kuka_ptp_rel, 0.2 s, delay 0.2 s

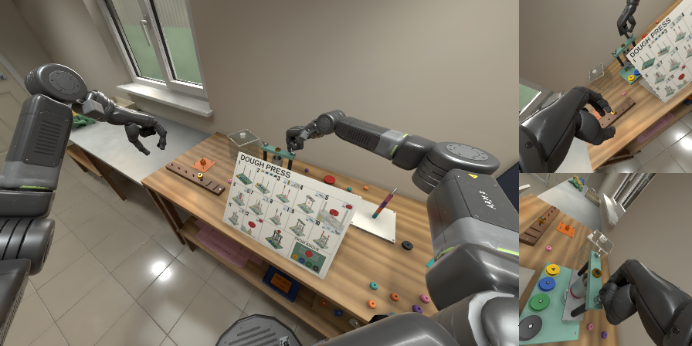R joints 85 52 -89 72 92 -39 -5, 640 -310 209, 16 7 -98, 90 40 18, 0, tips 21 44 80, 17 48 124, 6 43 74, -10 40 66, -22 38 60. L joints 74 24 -31 70 69 -96 -25, 587 175 338, 0 0 -100, -58 82 0, 27, tips 15 -26 125, 24 -68 125, 6 -68 125, -10 -40 66, -21 -39 59. Torso joints 361. Base. Head -15 42. Camera 77 -22 640, 71 -19 -68, -26 -97 0

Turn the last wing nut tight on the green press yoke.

R: PTP_REL {A1 -0.33, A2 0.63, A3 0.62, A4 -0.49, A5 1.06, A6 -0.33, A7 -1.75}
L: GRIP(26.9)
